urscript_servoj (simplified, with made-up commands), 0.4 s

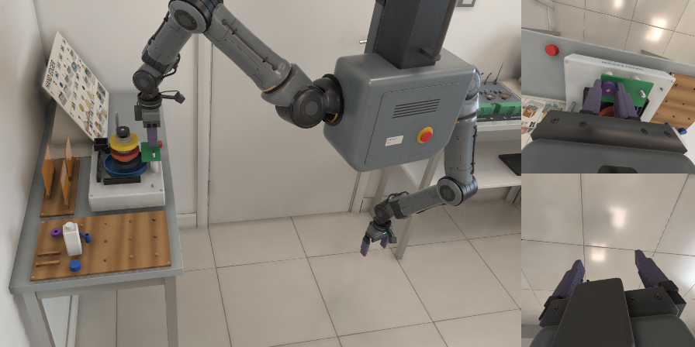R joints -22 10 -9 67 -8 -43 12, 170 -270 378, 0 0 -100, 11 -99 0, 94. L joints -19 138 -25 110 -30 28 -156, 363 553 931, 0 0 -100, -99 17 0, 26. Torso joints 347. Base. Camera -875 790 1777, 71 -35 -61, -39 -92 8
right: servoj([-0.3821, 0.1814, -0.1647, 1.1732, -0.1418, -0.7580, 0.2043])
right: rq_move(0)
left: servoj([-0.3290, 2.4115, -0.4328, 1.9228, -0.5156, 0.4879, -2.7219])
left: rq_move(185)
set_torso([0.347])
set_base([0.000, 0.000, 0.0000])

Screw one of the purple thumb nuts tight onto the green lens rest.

left: rq_move(144)
set_base([0.000, 0.000, -0.0001])
